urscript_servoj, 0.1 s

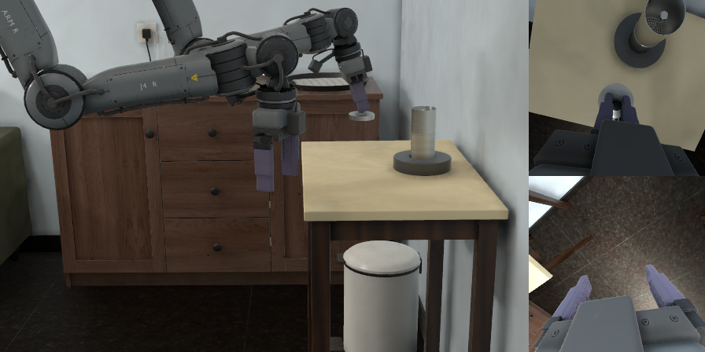R joints 14 -8 -28 88 0 -104 29, 463 -11 147, 0 0 -100, 0 -100 0, 94. L joints 13 6 48 91 7 -90 -27, 411 611 153, 24 13 -96, 48 -88 0, 16. Torso joints 572. Base. Camera 990 -1178 517, -41 87 -28, 91 42 -2
servoj([0.2525, -0.1392, -0.4889, 1.5279, -0.0056, -1.8149, 0.5122]) # right
rq_move(0) # right
servoj([0.2250, 0.1111, 0.8407, 1.5942, 0.1244, -1.5633, -0.4767]) # left
rq_move(211) # left
set_torso([0.572])
set_base([0.000, 0.000, 0.0000])

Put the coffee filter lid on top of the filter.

servoj([0.3177, 0.2009, 0.7513, 1.4843, 0.1431, -1.5805, -0.4203]) # left
rq_move(236) # left
set_base([0.000, 0.000, -0.0002])
